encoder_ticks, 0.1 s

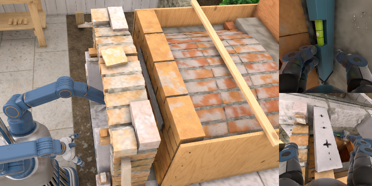R joints -3 -22 0 122 -6 48 -97, 363 -213 346, 53 25 -81, -17 97 18, 115, tips 0 -72 115, 15 71 117, -15 71 118. L joints -17 60 -26 76 11 5 -8, 727 144 49, 68 -2 -73, -73 1 -69, 33, tips 0 28 116, 15 -28 118, -15 -28 118. Torso joints 300. Camera 442 -788 1513, 20 59 -78, 97 -21 9
2014,1798,2051,3439,1983,2591,945,115,0,-72,115,15,71,117,-15,71,118,1856,2733,1751,2910,2177,2102,1953,33,0,28,116,15,-28,118,-15,-28,118,300

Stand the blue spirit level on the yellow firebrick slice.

2014,1797,2051,3439,1983,2591,946,115,0,-72,115,15,70,117,-15,71,118,1850,2718,1751,2940,2176,2089,1952,32,0,28,115,15,-26,118,-15,-27,117,300
